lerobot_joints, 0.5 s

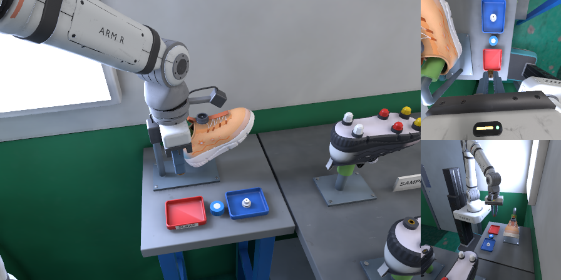R joints 33 3 125 0 51 43, 373 -206 156, 1 -1 -100, -97 -24 0, 10. Torso joints 431. Camera -88 -284 592, 78 2 -63, -1 -100 -5
{"j1.pos": 33.2, "j2.pos": 2.9, "j3.pos": 125.3, "j4.pos": -0.4, "j5.pos": 51.1, "j6.pos": 42.9, "grip.pos": 9, "t1.pos": 431.4}

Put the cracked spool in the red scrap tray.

{"j1.pos": 33.4, "j2.pos": 14.0, "j3.pos": 133.1, "j4.pos": -0.6, "j5.pos": 32.3, "j6.pos": 43.0, "grip.pos": 7, "t1.pos": 431.5}
